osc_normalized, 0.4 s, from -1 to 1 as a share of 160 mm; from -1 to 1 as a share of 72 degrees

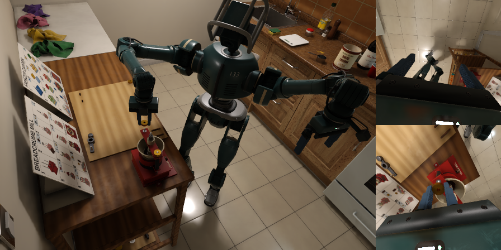R 487 -176 245, 0 0 -100, -51 86 0, 28. L 438 432 432, 0 1 -100, 72 -69 0, 110. Base. Camera 1095 266 989, -66 -27 -71, -47 88 10

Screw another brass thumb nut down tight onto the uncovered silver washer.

[0.008, 0.015, -0.068, 0.000, 0.000, 0.010, 0.99, 0.000, 0.000, 0.000, 0.000, 0.000, 0.000, -1.00, 0.000, 0.000, 0.000]
